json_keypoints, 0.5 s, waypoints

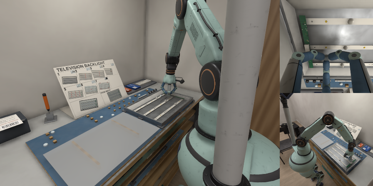R 349 -371 49, 1 0 -100, 51 86 0, 11, tips 0 -13 132, 12 7 132, -12 6 132. Base. Camera -83 498 440, 58 -73 -37, -78 -62 1
{"arm": {"points": [348.0, -370.9, 169.3, 340.8, -384.7, 49.3, 356.5, -357.9, 49.3], "thumb": [0.0, -13.4, 132.0], "index": [11.9, 7.0, 131.9], "middle": [-11.6, 6.5, 131.7]}, "base": [0.0, 0.0, 0.000]}

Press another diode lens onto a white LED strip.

{"arm": {"points": [334.2, -372.3, 161.1, 329.7, -381.4, 41.1, 339.9, -364.2, 41.1], "thumb": [0.0, -7.9, 128.5], "index": [4.0, 3.0, 126.0], "middle": [-4.5, 2.5, 126.7]}, "base": [0.0, -0.2, 0.000]}
